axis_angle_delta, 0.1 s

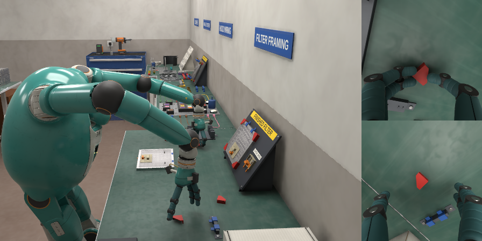R 479 -383 53, -8 -11 -99, 62 78 -13, 126, tips 0 -75 146, 12 74 147, -12 74 146. L 613 280 10, 4 -13 -99, 36 -92 13, 18, tips 0 18 130, 12 -17 131, -12 -17 131. Base. Camera 410 -1377 676, 6 95 -30, 100 -6 0

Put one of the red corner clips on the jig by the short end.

right position: 0.0 0.0 0.0; gripper: 12.6; thumb: 0.0 0.0 0.0; index: 0.0 0.0 0.0; middle: 0.0 0.0 0.0
left position: 0.0 0.0 0.0; gripper: 0.2; thumb: 0.0 0.0 -0.1; index: 0.0 0.2 -0.1; middle: 0.0 0.2 -0.1
base: 0.0 0.0 0.0
